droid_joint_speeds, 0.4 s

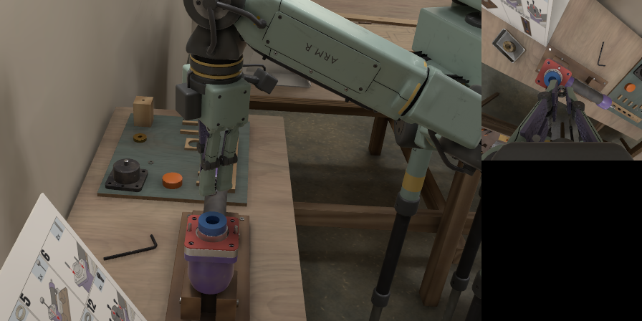R joints -66 112 68 90 66 110 138, 687 139 239, 0 0 -100, 18 -98 0, 13. Torso joints 581. Camera 898 758 666, -32 -79 -52, -94 34 6

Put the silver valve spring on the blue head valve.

[-0.06, -0.09, 0.05, 0.05, 0.08, -0.05, 0.07, 0.93, 0.001]
